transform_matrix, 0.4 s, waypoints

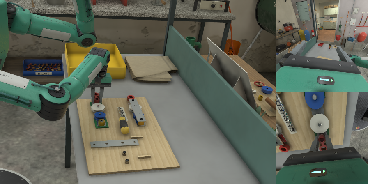R 529 173 880, 0 1 -100, -93 -37 0, 24. L 521 144 1378, 68 -73 -7, -73 -65 -22, 110. Camera 788 -1147 1665, -5 88 -48, 99 12 11
right matrix: 0.370 -0.929 -0.005 0.529 -0.929 -0.370 0.013 0.173 -0.014 0.000 -1.000 0.880; gripper: 0.024
left matrix: -0.116 -0.726 0.677 0.521 -0.201 -0.651 -0.732 0.144 0.973 -0.221 -0.071 1.378; gripper: 0.110

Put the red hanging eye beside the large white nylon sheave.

right matrix: 0.370 -0.929 0.000 0.529 -0.929 -0.370 0.001 0.172 -0.001 0.000 -1.000 0.871; gripper: 0.000
left matrix: -0.117 -0.726 0.677 0.521 -0.202 -0.650 -0.732 0.144 0.972 -0.223 -0.071 1.378
